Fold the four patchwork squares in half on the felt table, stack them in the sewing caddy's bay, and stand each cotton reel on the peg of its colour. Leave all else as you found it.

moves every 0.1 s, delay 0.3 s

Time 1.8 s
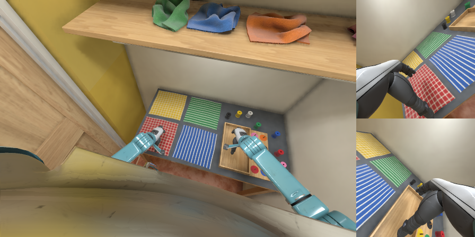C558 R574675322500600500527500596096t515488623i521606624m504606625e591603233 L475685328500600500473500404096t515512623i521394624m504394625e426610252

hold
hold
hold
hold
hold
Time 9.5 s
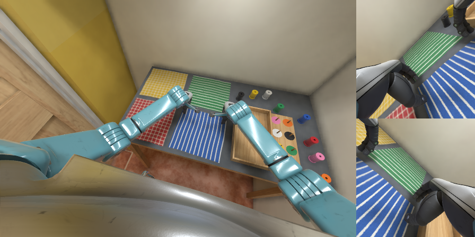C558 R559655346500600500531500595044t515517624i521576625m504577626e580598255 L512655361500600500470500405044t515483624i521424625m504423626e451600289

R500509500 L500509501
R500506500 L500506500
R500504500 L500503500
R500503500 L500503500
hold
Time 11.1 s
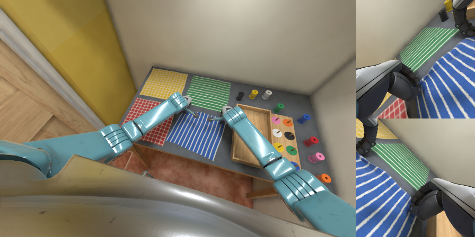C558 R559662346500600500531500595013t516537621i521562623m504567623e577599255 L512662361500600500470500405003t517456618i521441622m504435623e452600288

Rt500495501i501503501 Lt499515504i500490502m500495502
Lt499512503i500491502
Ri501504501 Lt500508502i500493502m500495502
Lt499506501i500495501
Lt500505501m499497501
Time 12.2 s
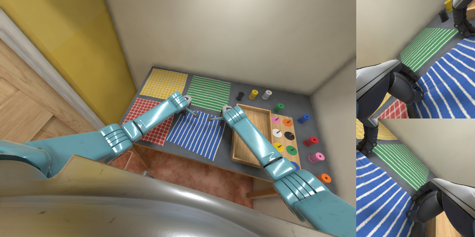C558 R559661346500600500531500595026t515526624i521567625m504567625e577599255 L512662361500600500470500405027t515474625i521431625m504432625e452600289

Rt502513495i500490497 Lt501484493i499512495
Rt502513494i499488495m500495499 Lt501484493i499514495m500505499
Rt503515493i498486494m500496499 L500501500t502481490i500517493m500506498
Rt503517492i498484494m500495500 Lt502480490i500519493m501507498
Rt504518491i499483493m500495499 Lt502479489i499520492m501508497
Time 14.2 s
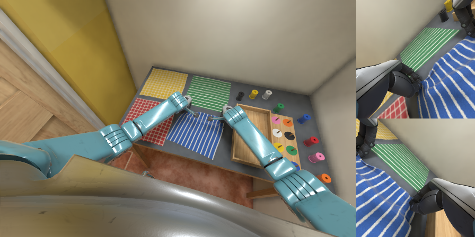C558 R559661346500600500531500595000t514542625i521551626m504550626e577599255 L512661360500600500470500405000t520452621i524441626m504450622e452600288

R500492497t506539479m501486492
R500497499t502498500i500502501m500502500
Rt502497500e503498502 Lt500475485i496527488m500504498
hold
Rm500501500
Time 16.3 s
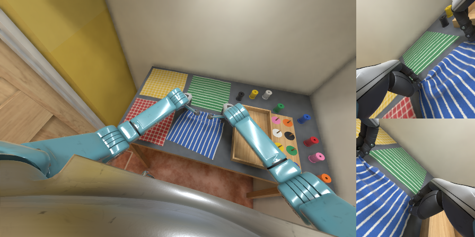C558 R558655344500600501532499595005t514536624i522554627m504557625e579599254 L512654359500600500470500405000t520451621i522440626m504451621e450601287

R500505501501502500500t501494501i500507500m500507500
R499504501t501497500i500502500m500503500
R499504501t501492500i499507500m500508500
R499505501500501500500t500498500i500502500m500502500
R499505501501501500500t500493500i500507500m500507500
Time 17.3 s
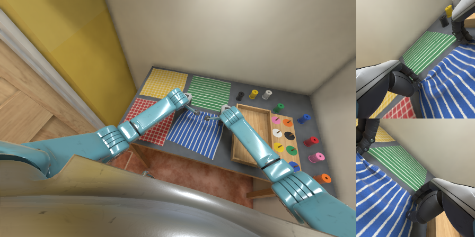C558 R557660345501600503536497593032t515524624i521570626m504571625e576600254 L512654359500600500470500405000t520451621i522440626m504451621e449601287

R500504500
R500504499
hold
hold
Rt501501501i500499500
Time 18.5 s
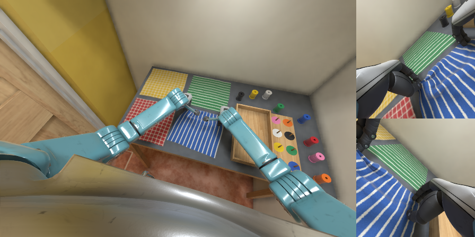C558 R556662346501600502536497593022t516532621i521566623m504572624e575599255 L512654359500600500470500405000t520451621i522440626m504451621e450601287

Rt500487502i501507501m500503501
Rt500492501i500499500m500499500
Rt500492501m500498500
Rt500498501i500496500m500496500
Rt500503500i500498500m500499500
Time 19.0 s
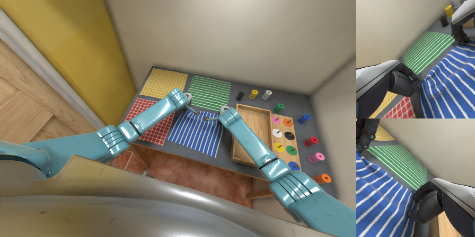C558 R556661346501600504536496593032t515526624i521573625m504573625e575600255 L512654359500600500470500405000t520451621i522440626m504451621e450601287

Rt501512498i500493499m500497499
Rt502521494i499487496m500494498
Ri499488497
Rt501510497i500494498
Rt499486505i501508503m500502502
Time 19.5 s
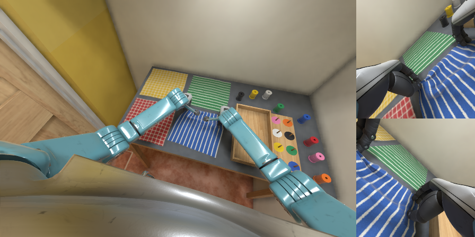C558 R556661346501600503536497593024t515529623i521567625m504570625e575600255 L512654359500600500470500405000t520451621i522440626m504451621e450601288

Rt498484505i501508503m500501502
Rt499494502i500501501m500500501
Rt499494502i500500501m500498501
Rt500503500i500497499m500498499
Rt501516495i499490497m500494498
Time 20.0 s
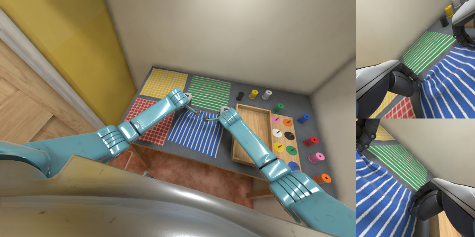C558 R556662346501600503536496593014t516536623i521564625m504567625e575600255 L512654359500600500470500405000t520451621i522440626m504451621e450601288

Rt503528488i499481493m500490496
Rt503524489i499485494
Rt502513494i500491496
Rt500484506i500507503m500505503
Rt500486506i500504503m500503504
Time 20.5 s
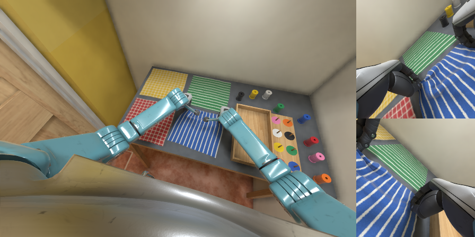C558 R556662346501600503536497593000t516548619i521556623m504558623e575600255 L512654359500600500470500405000t520451621i522440626m504451621e449601287

Rt500491504i500504502m500504503
Rt500494502m500500501
Rt500498501i500498500m500497500
Rt500503499i500496499m500498499
R500502499t501513496i500490497m500495498
Rt502521491i499486494m500493496
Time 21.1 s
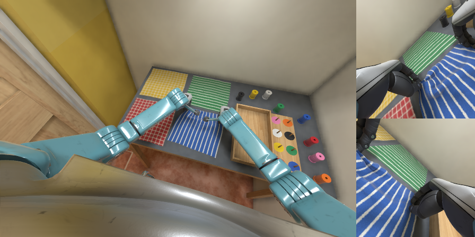C558 R556662346501600503536496593005t515539623i521559625m504560625e575600255 L512654359500600500470500405000t520451621i522440626m504451621e450601288

Rt503524488i499485493m500492496
Rt504525486i499482491m501492496
hold
Rt501492504i501502502m500502503
Rt502495504i502501502m499501503
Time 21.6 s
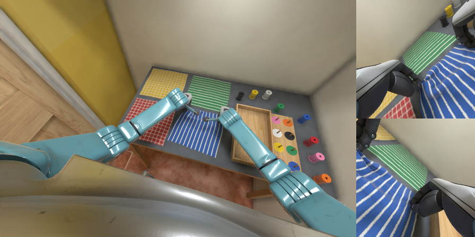C558 R556662346501600503536497593000t514547621i521554623m504553622e575600255 L512654359500600500470500405000t520451621i522440626m504451621e449601287

Ri502500501m499499502
Rt501501502i501497501m500497501
Rt501503501i500496500m500495500
Ri500495500m500495500
Rt501503500i500493499m500494500
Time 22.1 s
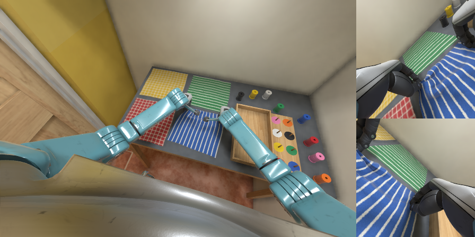C558 R556662346501600503536496593000t514544624i521555625m504554625e575600255 L512654359500600500470500405000t520451621i522440626m504451621e449601288

Rt502508498m500497499
Rt503523492i498485494m501493496
R500501498t505536483i497479489m501488493
R500497499t507541478i497475486m501487492
R501494501t506534483i498480490m500490494
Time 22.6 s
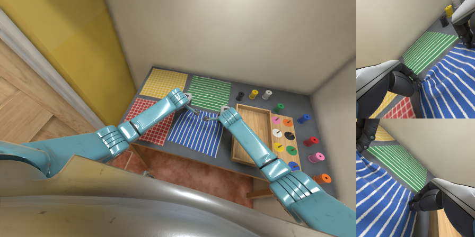C558 R556661346501600504536496593000t514543626i522551626m504549626e575600255 L512654359500600500470500405000t520451621i522440626m504451621e450601287

R501493503499499500500t502519492i498487495m498494496
R502495504t501496499i499500498m499503499
R502496505500499500500t502494500i500504499m500505500
R501498504500499501500t501493500i500505500
R501498504499498501500t501494500i500502500
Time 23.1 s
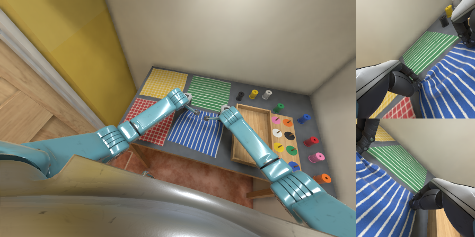C558 R557660346501600503536497593000t514548624i522552626m504549625e575599255 L512654359500600500470500405000t520451621i522440626m504451621e450601287

R502499504t500493500i500503500m500505500
R502499505
R502500505500499500500t500494500i500504500m500506500
R502501504500498500500m500503500
R501502504499498500500t500494500i500505500m500506500
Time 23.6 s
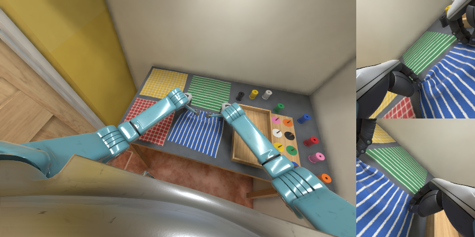C558 R557658348500600502534498594001t515539624i521556626m504554625e576598257 L512654359500600500470500405000t520451621i522440626m504451621e449601287

R501502504t500497500m500503500
R501503504500499500500t500495500i500506500m500506500
R502503504500499500500t500498500i500503500m500503500
R502504503t500494500i500505500m500506500
R502504502499499500500t500490500i500509500m500510500
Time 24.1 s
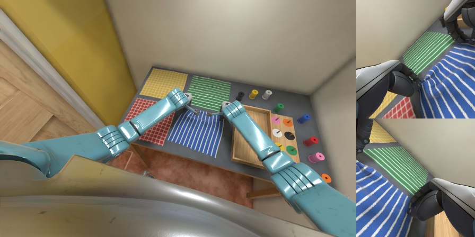C558 R558659351500600501531499595016t515531624i521562625m504562625e575596259 L512654359500600500470500405000t520451621i522440626m504451621e449601287

R501505501t500488500i500511500m500511500
R500504501
R499504500
R500503500
hold
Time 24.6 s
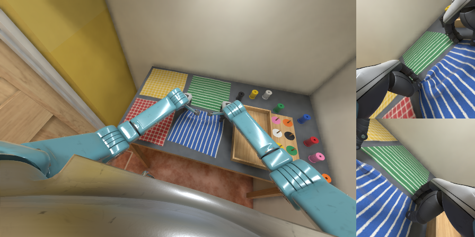C558 R559661352500600500530500595036t515522624i522572625m504573625e575595261 L512654359500600500470500405000t520451621i522440626m504451621e449601287

Ri500502500
hold
Rt501499501
Ri499502500
Rt501500500i499500500
Rt501506500i500496500m500498500
Rt501501500i501500500m500499500
Ri500499500
R500503500t501513498i500493499m500496499
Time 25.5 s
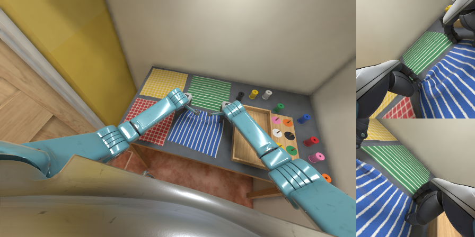C558 R559661352500600500530500596045t515517625i521577625m504577625e574595261 L512654359500600500470500405000t520451621i522440626m504451621e450601288

Rt502524494i499485497m500492498
Rt501500500i500498500m500498500
Rt500494501
Ri501509502
Rt500495502i500504502m500500501
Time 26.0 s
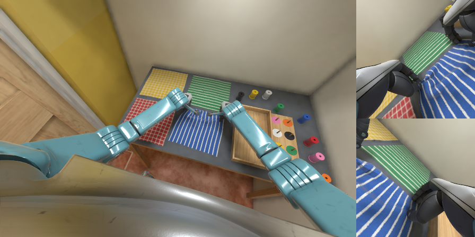C558 R559662352500600500530500595021t516532622i521566624m504570624e574595261 L512654359500600500470500405000t520451621i522440626m504451621e450601288

Rt500501500i500499500
Rt501508499i500494499m500497499
Rt501516496i500488497m500494498
R501503499500500500500t502521495i500486497m500493498
Rm500494499
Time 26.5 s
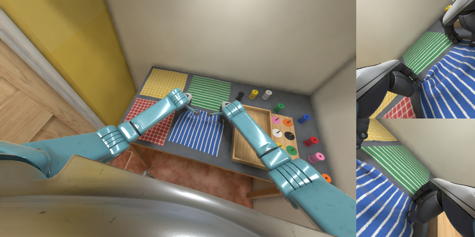C558 R559661352500600500530500596033t515524624i521572626m504572625e574595261 L512654359500600500470500405000t520451621i522440626m504451621e450601288

Rt500502500i500499500m500498500
Rt499493502i500503501m500499501
Rt499491503i500504502m500500501
Rt499491503i500505502m500501502
Rt499491503i500506502
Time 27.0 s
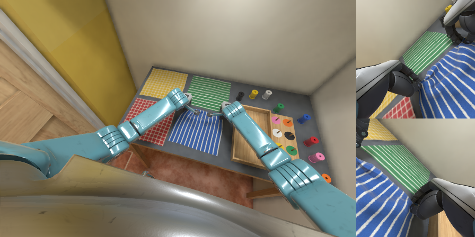C558 R559662352500600500530500596003t517543620i521558623m504565623e574595261 L512654359500600500470500405000t520451621i522440626m504451621e449601287

Rt499491502m500502501
R500502499t499491502i500506502
Rt500491501i500505501m500502500
Rt500492501i500505501
Rt500493501m500499500
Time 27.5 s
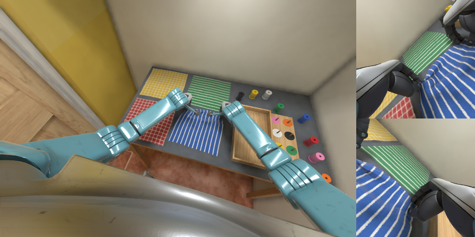C558 R559662352500600500530500596018t515532623i521564625m504566625e574595261 L512654359500600500470500405000t520451621i522440626m504451621e450601288

Rt500493501i500505500m499500500 L500501501
Rt500493501i501506500 L500501502
Rt500491501i501507500m500502500 L500503504
L501504505
Rt500489501m501504500 L501506508
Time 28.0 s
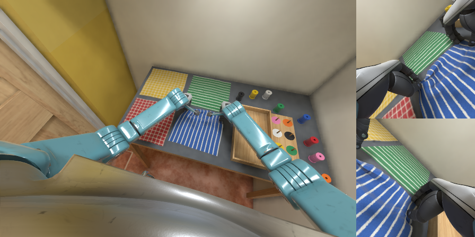C558 R559661352500600500530500596024t515527624i521566625m504567625e574595261 L512654359500600500470500405000t520451621i522440626m504451621e450601288

Ri499499500m500502500 L501508510
Rt500487500i499501500m500505500 L500509511
R500502499t500490500i500499500m500502500 L501509511
Rt500488500i500502500m500504500 L501506509
Rt500492500i500502500 L501504505
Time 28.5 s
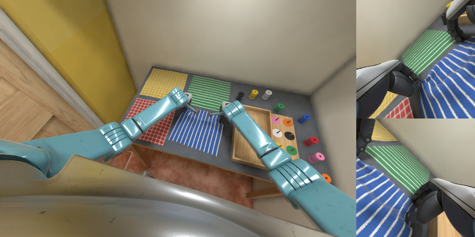C558 R559661352500600500530500596035t515521624i521573625m504570625e574595261 L512658363500600500470500405000t520451621i522440626m504451621e452599289

Rt500494500i500504500m500503500 L500502502t500478488i497524489m500502499
R500501499i500505500m500503500 Lt498491496i498516494m500498501
Rt500499500 L500500501t496510502i498503498m500490503
R500500500t500501500i500503500m500502500 Lt495515503i498499499m500489504
Rt500502500i500502500 Lt495517503m500489503
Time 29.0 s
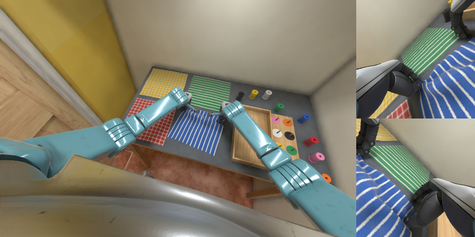C558 R559661352500600500530500596049t515511624i521575625m504575625e574595261 L512660366500600500470500405000t520451621i523440626m504451621e455598292

Rt500503500 Lt497512502
Rt500504500 Lt499504500m500498500
Rt500505500i500499500 Lm500501500
Rt500506500i500498500 L500500500t501498500
Rt500506500
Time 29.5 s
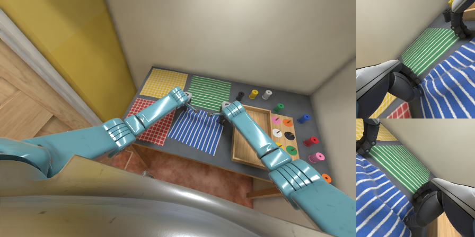C558 R559661352500600500530500595051t515511624i521579625m504577625e574595261 L512660366500600500470500405015t515468624i521440625m504438626e455597292

hold
R500500500t500502500 Lt500501500i500499500m500499500
Rt500502500 Lt500504500i500496500m500496500
R500499500t501500500i500501500 Lt500501500i500499500m500499500
R500498500t500499500m500501500 L500499500t500505500i500495500m500495500
R500498500 Lt500502500i500498500m500498500
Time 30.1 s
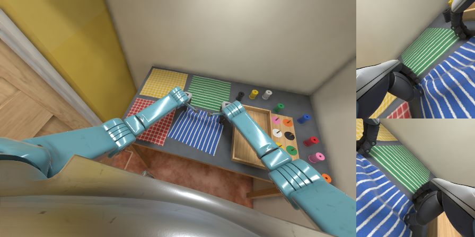C558 R559661352500600500530500596045t515517624i521577625m504577625e574595261 L512660366500600500470500405013t515467624i521439625m504439625e455597292

R500496500t500497500i500502500m500502500 L500498500t500506500i500494500m500494500
R500493499t500499500i500501500m500501500 L500495500t500503500i500497500m500497500
R499489498t500497500i500502500m500502500 L500491499t500505500i500495500m500495500
R499485497t500499500i500501500m500500501 L499487499
R498484496t500496500i500503500m500503500 L499485498t500505500i500495500m500495500
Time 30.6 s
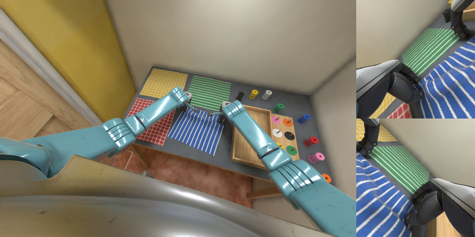C558 R559660352500600500530500595046t515516624i521578625m504578625e575596261 L512660366500600500470500405023t515472624i521434625m504434625e454598292

R498485495t500499500i500500501m500500499 L499486497m500496500
R497489494t500496500i500504500m500504499 L499489496t500505500i500496500m500496500
R497493493t500499500i499500500m500501500 L499493495i500496500m500496500
R496496491t500495500i500504500m500505501e505502495 L498496492t500505500i500496500m500496500
R495497489t500499500i500501500m500500501 L496497489500501500500i500496500m500495500
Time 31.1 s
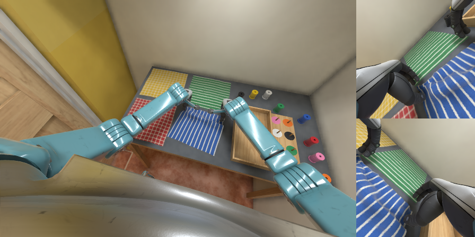C558 R558653350500600500530500596052t515513624i521581625m504581625e577596259 L512653365500600500470500405035t515478624i521428625m504428626e452598291

R494497486500501500500t500495500i500505500m500504500 L496497486t500505500i500496500
R493497484t500499500i500501500m500500499 L496497483i500496500m500496500e486506493
R492498482t500495500i500505500m500505500 L495498482t501505500i500496500m500496500e484505494
R492499481t500499500i500501500m500501500 L494499480m500496500
R492499481t500495500i500505500m500506500 L494499480t500505500i500496500m500496500
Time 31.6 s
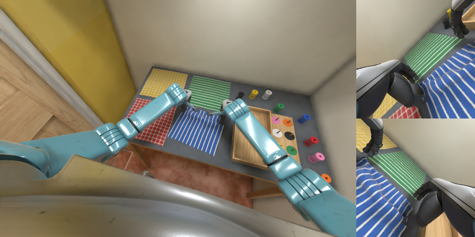C558 R556651345500600500530500595059t515510624i521584626m504584626e580598255 L511651360500600500469500405047t515484624i521422625m504421626e448600288

R493499482500501500500t500499500i500501500m500501500 L495499481t500504500m500496500
R493500485t500496500i500504500m500504500 L496499485t500505500i500495500m500496500
R495500489t500499500i500501500m500501500 L497500488t500504500i500498500
R496500492t500497500i500503500m500503500 L498501491t500505500i500495500m500496500
R498500494 L498500494500501500500t500506500i500494500m500495500
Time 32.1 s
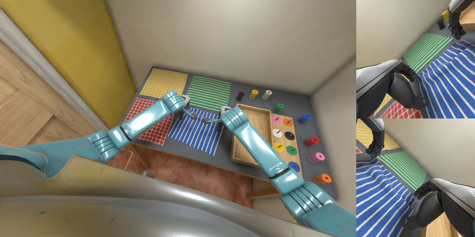C558 R552649335500600501531499595069t515505624i521589626m504589625e581602248 L508649350500600500469500405059t515490624i522416625m504416626e441603283

hold
L499500499
Lt500501500
hold
hold
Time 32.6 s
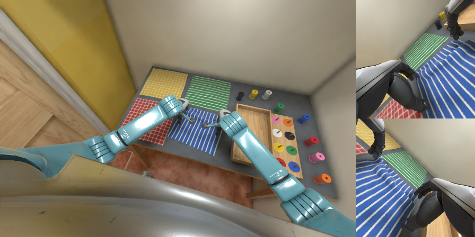C558 R550649331500600501531499595074t515503624i521592626m504592625e581603245 L507649346500600500468500405073t515497624i522409625m504409626e439605281

R498507500500502500500 L502507502500502500500
R496514500500504500500 L503515504501504500500
R495519499500505500500 L503518505501505499500
R495518500501505500500 L502517505501505499500
R496516500501504500500 L502516504
R497513500501503500500 L502514503500502500500
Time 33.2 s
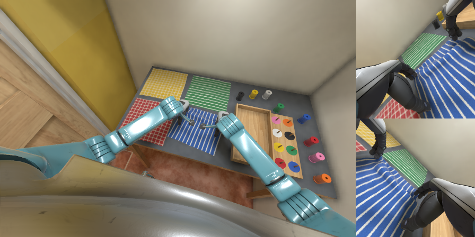C558 R549652331500600500534500594074t515502624i521592626m504592625e579604245 L507652347500600500465500406075t515498624i522408625m504409626e439605281

R499511500 L501511501500502500500
R500509500e500499502 L500508500
R500506500 L500506500
R500503500t500502500i500499500m500498500 L501504500t500497500i500502500m500502500
R500503500t501505500i500498500 Lt500494501i499504501
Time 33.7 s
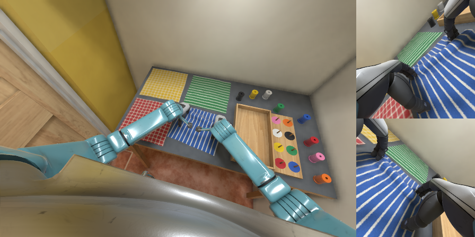C558 R548661331500600502540498592074t515502624i521592626m504592625e574605244 L508660349500600501460501408075t515498624i522408625m504409626e440604282

Rt501517500i500490500m500494500 Lt501484500i499511500m500505499
Rt502532497i500481499m500490499 L500502500t502471498i499518499m501510499
Rt503541493i499476498m500486498 Lt503460493i499524497m501513498
Rt503536492i499479497m500485498 Lt503465492i500521496m500515498
R501502500i500485496m500487498 Lt499515501i501491501m500499501
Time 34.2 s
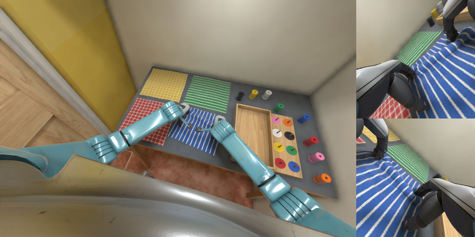C558 R548661332500600501540499592066t514506624i521586626m504588625e575605245 L508662349500600501460501408065t515493625i521416626m504412625e441604282

R500501498500500499500t500501500i500496499m500495500 L500500499501500500500t498527504i501481502
Rt499485505i501506501m500500501 Lt498520504i501488502m500499502
Rt498470507i501518503m500509502 L499502500t499511501i500493500m500499501
Rt498481505i501509502m500502502 Lt500504501i500503500m500503500
R500501500t499481503i500510502m500505502 Lt500504501
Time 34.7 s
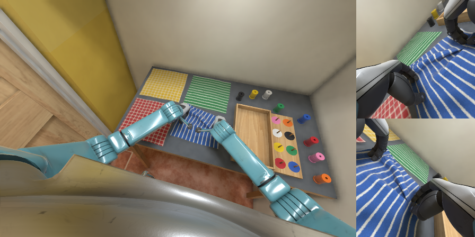C558 R548662331501600502540498592008t517543618i520563622m504571623e575605245 L508661349501600502460502409047t515481624i521420625m504419625e441604281

Rt499485501i500503500m500502500 Li500503500
Rt499485501 Lt500504500
Rt500487501
Rt500489500 Lt499504500
hold
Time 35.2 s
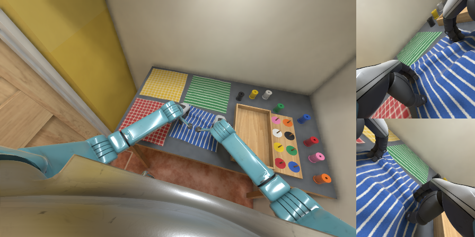C558 R548661332501600502540498592041t515521624i521577626m504577626e575605245 L508661349501600502460502408047t515483625i521421625m504422625e441604281

Lt499504500
Rt500495500
Rt500500501i500499500 Lt499505500
R500502498t501510500i500494500m500497500 L499502499
R500500498t501518498i500490499m500495499 L499500499
R500500499t502521497i499489499m500494499
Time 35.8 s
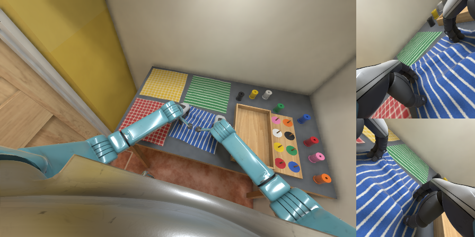C558 R548661332501600502540498592051t515512624i521578625m504578625e575605245 L508661349501600502460502408047t515484624i521422625m504422625e441604281

Rt501514498m500494499 L500499500t500502500
R500500501501500500500t499489501i500509501m500504501 Lt500498500
Rt499485502 Lt500497500
R500500500t499488502i501508501m500504501 Lt500499500
Lt501492500i500505500m500503500
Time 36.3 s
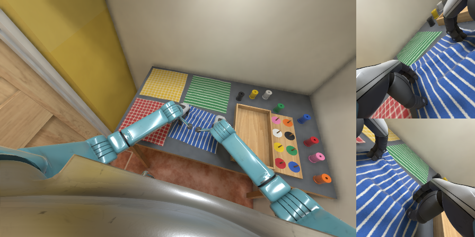C558 R548661331501600501540498592023t516531622i521567624m504572624e575605245 L508661349500600502460502408051t515488624i521422625m504422625e441604281

Lt500498500i500502500m500502500
Lt501493500i500504500m500502500
Lt500501500i500499500
hold
Rt500501500i500499500m500499500 Lt499500500i500499500m500501500
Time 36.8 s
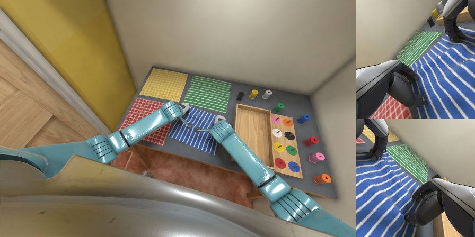C558 R548661332501600502540498592043t515518624i521576625m504576625e575605245 L508661349500600502460502408043t515482624i521425625m504424625e440604281

Lt500499500
Li500501500
Rt500501500
Rt500503500i500499500 Lt500498500
Rt500509499i500495500m500498500 Lt500492499i500505500m500503500
Rt500503500i500498500m500499500 Lt500497500i500502500m500501500
Rt500508498i500495499m500497499 Lt501491498i500507499m500504499
Rt501512497i499492498m500494499 Lt500502500i500501500m500501500
Rt501510498m500495499 Li500499500
Rt500494501i500503501m500500501
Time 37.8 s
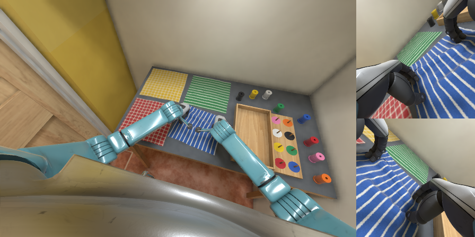C558 R548661331501600502540498592034t515524624i521572625m504574625e575605245 L508661349500600502460502408034t515477624i521428625m504427625e441604281

hold
Rt499491502i501504502m500501501 Lt500499500i500501500
Lt501491499i500506499m500503499
Ri500499500 Lt500498500i500501500m500501500
Lt501491498i500506499m500504499
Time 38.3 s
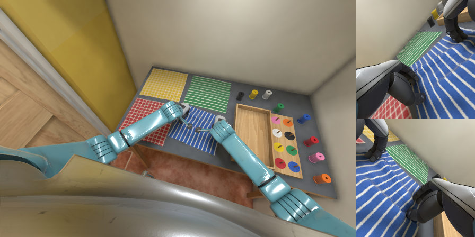C558 R548661331501600502540498592029t516526623i521570625m504571625e575605245 L508661349500600502460502408035t515478624i521428625m504428625e441604281

Lt499503501i500498501m500500501
hold
Rt500503500i500498500m500499500 Lt499504501i500499500
Rt501510498i500493499m500497499 Lm500501500
Rt501516496i500490497m500495498 Li500501500
Ri500491498m500495499
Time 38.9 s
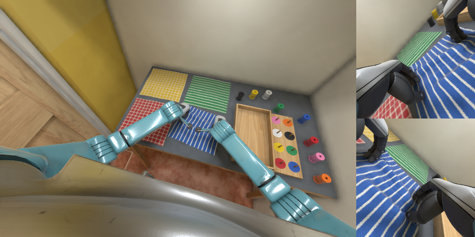C558 R548661332501600502540498592032t515523624i521570625m504570625e575605245 L508661349500600502460502408029t515474624i521431625m504430625e441604281

Rt499494502i500505501m500501501
hold
Rt499489503
hold
Rt500497500
